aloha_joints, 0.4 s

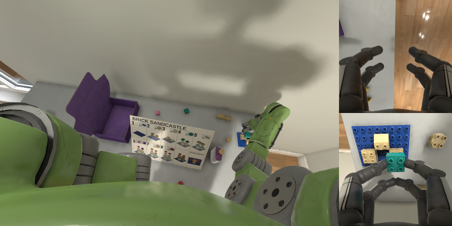R joints 30 2 33 55 145 111 20, 460 -415 73, 0 1 -100, -6 100 1, 24, tips 18 -19 145, 18 21 146, -18 5 140, -18 -5 140. L joints 98 -31 58 90 109 160 11, 37 504 222, 0 0 -100, -100 0 0, 46, tips 18 31 147, 18 -31 147, -18 -31 147, -18 31 147. Torso joints 837. Base. Camera 94 10 884, 45 8 -89, 17 -98 0
[1.713, -0.541, 1.016, 1.568, 1.910, 2.792, 0.195, 0.36, 0.018, 0.031, 0.147, 0.018, -0.031, 0.147, -0.018, -0.031, 0.147, -0.018, 0.031, 0.147, 0.527, 0.037, 0.581, 0.961, 2.526, 1.932, 0.355, 0.19, 0.018, -0.019, 0.145, 0.018, 0.021, 0.146, -0.018, 0.005, 0.140, -0.018, -0.005, 0.140, 0.837, 0.000, 0.000, 0.000]

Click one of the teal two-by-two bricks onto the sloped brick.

[1.713, -0.542, 1.016, 1.569, 1.910, 2.792, 0.195, 0.36, 0.018, 0.030, 0.146, 0.018, -0.031, 0.147, -0.018, -0.031, 0.147, -0.018, 0.031, 0.147, 0.527, 0.041, 0.565, 0.958, 2.538, 1.901, 0.369, 0.08, 0.018, 0.013, 0.129, 0.018, -0.025, 0.117, -0.018, -0.022, 0.122, -0.018, 0.021, 0.124, 0.837, 0.000, 0.000, 0.000]
